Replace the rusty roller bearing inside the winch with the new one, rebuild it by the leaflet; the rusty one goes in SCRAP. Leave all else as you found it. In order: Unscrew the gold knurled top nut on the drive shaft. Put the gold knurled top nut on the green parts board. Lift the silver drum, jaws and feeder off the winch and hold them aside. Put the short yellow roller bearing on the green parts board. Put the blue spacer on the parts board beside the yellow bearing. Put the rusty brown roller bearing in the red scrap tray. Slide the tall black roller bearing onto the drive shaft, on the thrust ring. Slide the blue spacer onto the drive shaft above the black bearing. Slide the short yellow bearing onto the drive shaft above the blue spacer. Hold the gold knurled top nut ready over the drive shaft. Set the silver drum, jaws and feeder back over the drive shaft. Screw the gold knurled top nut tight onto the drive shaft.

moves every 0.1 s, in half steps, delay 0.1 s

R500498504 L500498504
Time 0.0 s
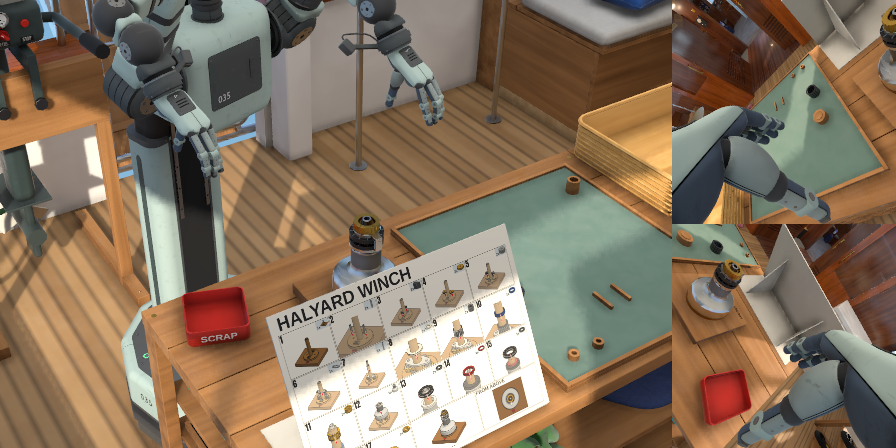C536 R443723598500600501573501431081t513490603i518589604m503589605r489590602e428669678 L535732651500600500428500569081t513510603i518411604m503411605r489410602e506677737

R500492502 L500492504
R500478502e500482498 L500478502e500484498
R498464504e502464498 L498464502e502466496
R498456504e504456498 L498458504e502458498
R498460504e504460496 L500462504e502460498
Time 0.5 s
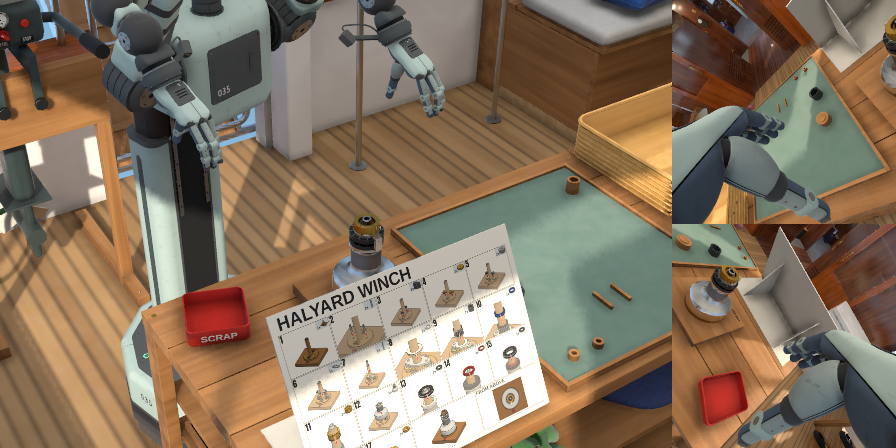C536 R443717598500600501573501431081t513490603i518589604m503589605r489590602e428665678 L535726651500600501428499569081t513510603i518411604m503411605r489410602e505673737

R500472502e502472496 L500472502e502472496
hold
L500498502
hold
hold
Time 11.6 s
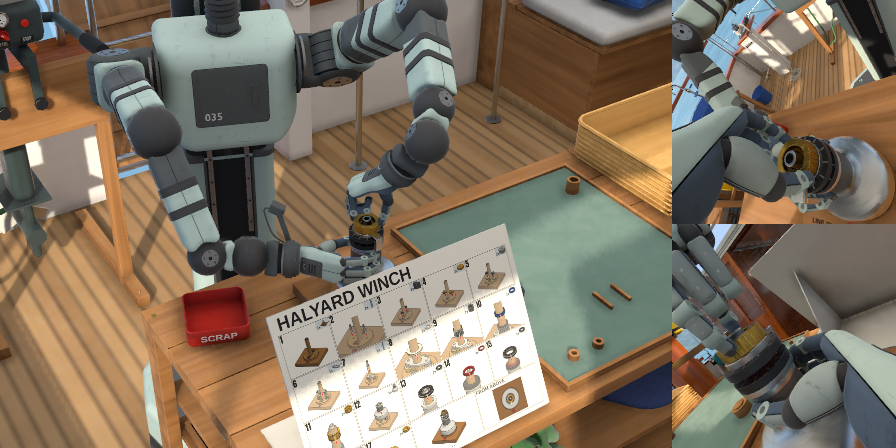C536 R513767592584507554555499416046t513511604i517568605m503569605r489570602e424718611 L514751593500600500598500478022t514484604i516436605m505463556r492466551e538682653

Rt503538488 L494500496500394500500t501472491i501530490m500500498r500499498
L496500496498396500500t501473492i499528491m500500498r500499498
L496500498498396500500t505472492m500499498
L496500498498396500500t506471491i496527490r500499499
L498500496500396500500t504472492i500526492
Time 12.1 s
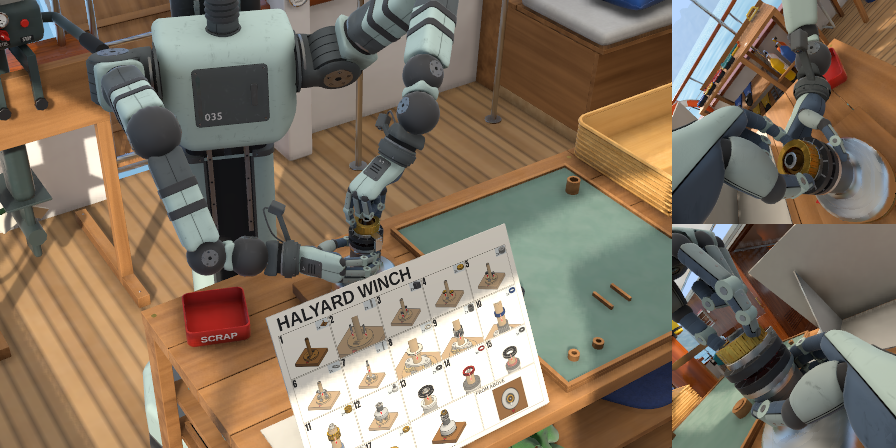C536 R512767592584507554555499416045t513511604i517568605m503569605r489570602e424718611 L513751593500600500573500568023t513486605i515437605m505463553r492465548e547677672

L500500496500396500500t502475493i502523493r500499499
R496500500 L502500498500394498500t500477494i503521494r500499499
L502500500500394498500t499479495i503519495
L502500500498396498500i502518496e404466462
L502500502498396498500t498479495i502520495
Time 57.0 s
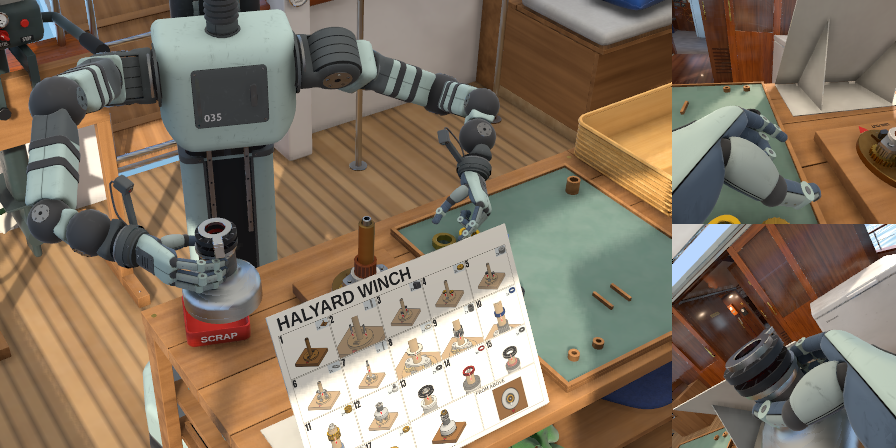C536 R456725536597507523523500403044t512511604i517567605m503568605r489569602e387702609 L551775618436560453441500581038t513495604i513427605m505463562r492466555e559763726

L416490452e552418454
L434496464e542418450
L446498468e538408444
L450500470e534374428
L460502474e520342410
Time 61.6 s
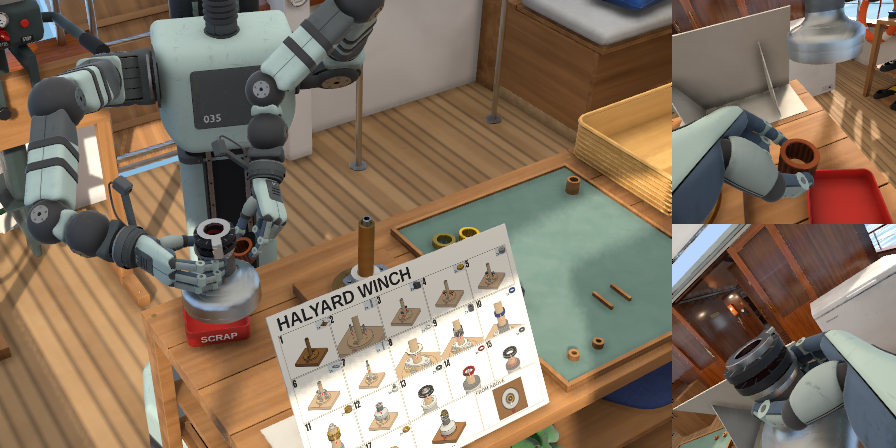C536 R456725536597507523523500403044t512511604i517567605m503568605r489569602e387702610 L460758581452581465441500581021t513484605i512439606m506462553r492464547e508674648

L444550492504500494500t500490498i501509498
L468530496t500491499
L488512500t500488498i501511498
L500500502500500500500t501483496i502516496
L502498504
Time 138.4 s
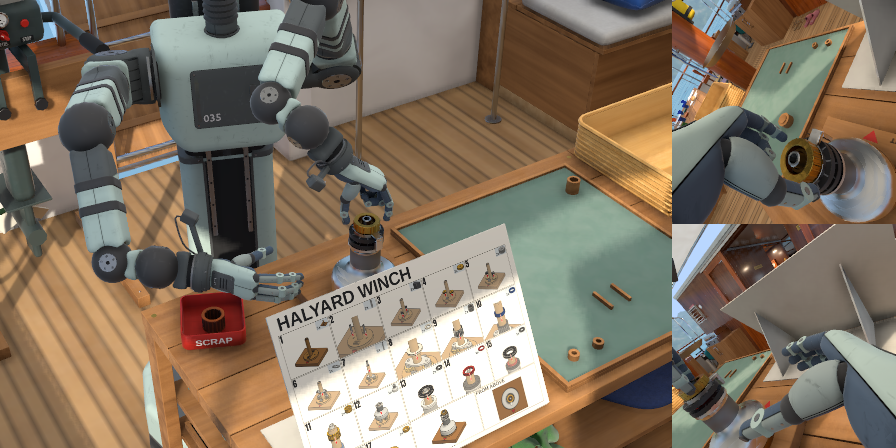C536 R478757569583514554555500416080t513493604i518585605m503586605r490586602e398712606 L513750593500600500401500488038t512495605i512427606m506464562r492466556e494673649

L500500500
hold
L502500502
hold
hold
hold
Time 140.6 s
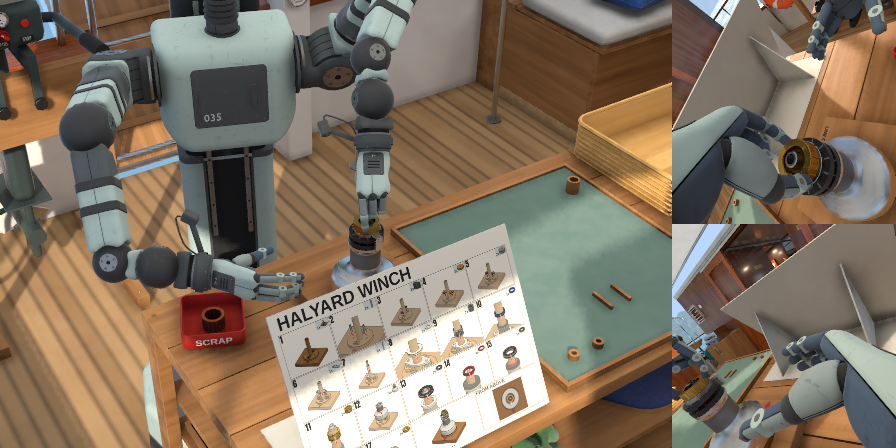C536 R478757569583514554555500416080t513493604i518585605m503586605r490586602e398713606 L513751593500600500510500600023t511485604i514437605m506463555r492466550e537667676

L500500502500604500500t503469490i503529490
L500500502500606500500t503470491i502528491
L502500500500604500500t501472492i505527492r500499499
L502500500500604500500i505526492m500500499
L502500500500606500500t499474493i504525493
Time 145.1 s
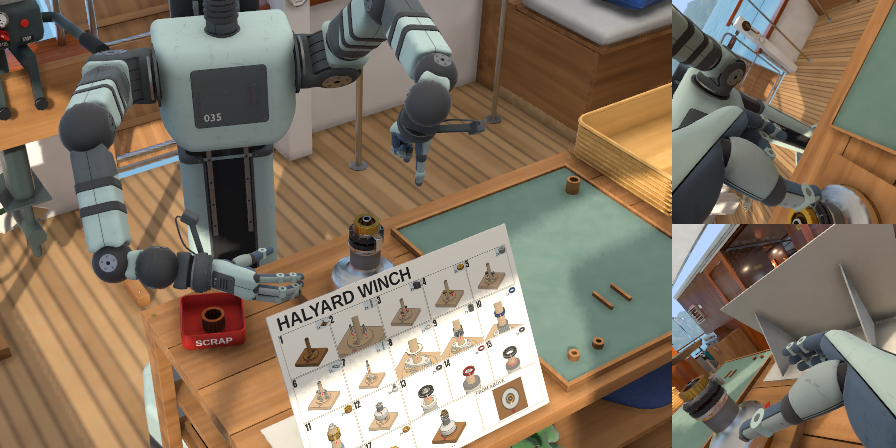C536 R478757569583514554555500416080t513493604i518585605m503586605r490586602e398712606 L535731604499600500525500403040t513497605i513425605m505463562r492466555e526676652

L532492522500476498500
L512496510502490498500
hold
L498498502500500500500
hold
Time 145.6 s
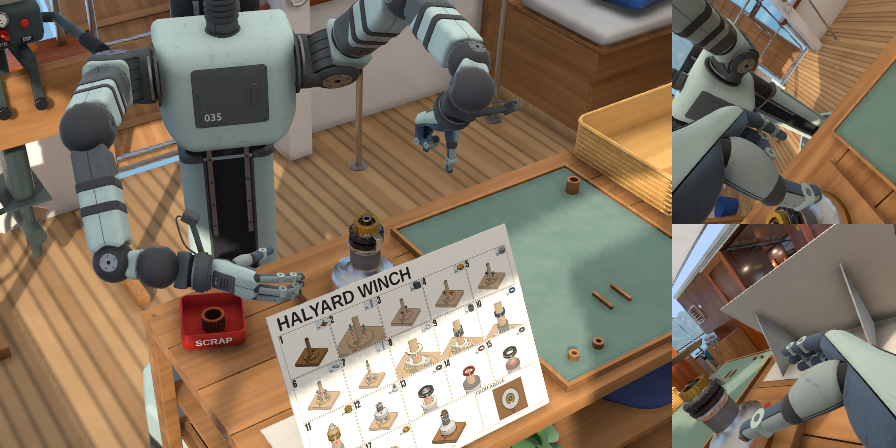C536 R478757569583514554555500416080t513493604i518585605m503586605r490586602e398712606 L544730609500600500545500411040t513497605i513425605m505463562r492466556e533676657

hold
hold
hold
hold
hold
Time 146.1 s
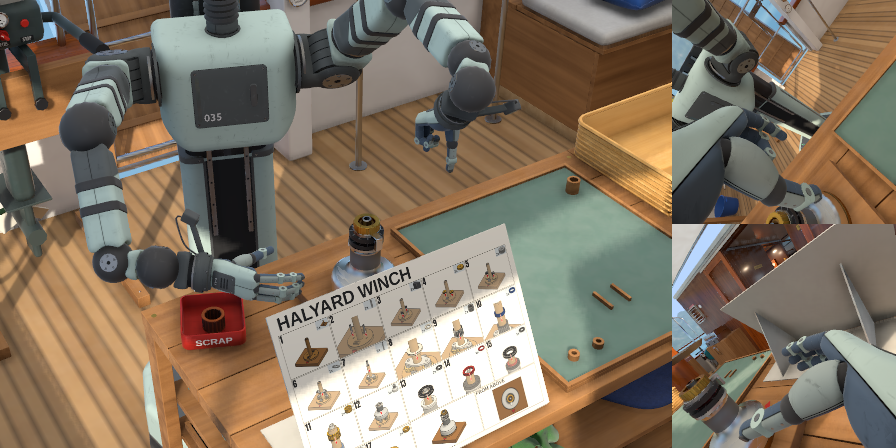C536 R478757569583514554555500416080t513493604i518585605m503586605r490586602e398712606 L544730609500600500545500411040t513497605i513425605m505463562r492466556e533675657

hold
hold
hold
hold
hold
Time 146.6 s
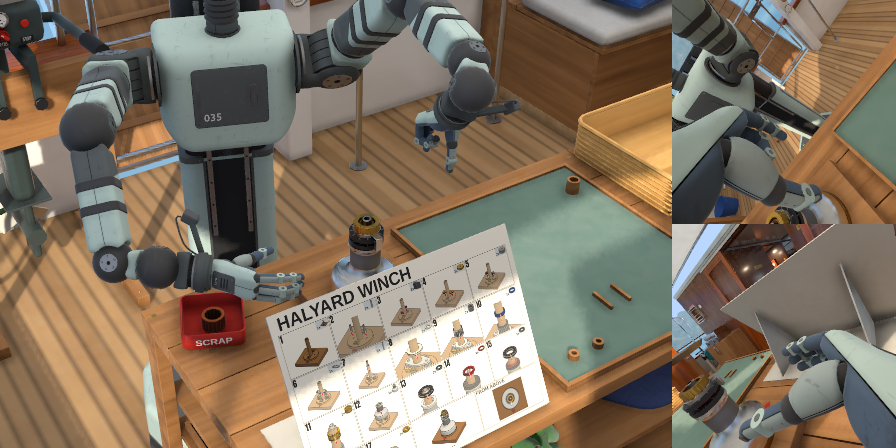C536 R478757569583514554555500416080t513493604i518585605m503586605r490586602e398712606 L544730609500600500545500411040t513497605i513425605m505463562r492466556e533675657

done
